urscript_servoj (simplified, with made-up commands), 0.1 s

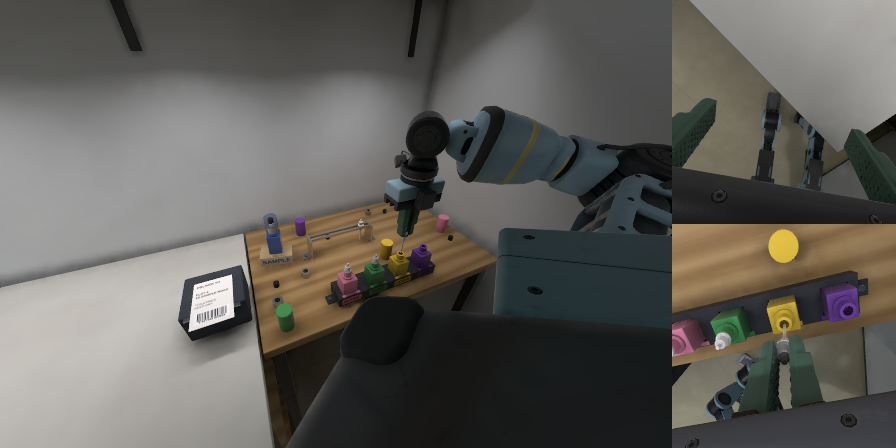R joints 105 114 -60 127 104 -97 50, 276 -513 155, 1 0 -100, -57 -82 0, 11. L joints 152 34 -90 105 119 -99 73, 442 134 272, 0 0 -100, 0 -100 0, 110. Torso joints 338. Head -57 34. Camera 184 -74 457, 45 -69 -57, -84 -54 0
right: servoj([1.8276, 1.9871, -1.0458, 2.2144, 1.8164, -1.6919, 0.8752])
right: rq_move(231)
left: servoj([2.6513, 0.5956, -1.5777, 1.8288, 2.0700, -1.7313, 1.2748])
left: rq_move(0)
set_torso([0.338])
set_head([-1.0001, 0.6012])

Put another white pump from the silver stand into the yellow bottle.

right: servoj([1.8109, 1.9987, -1.0938, 2.2298, 1.7867, -1.6338, 0.8707])
right: rq_move(255)
set_head([-0.9990, 0.6014])
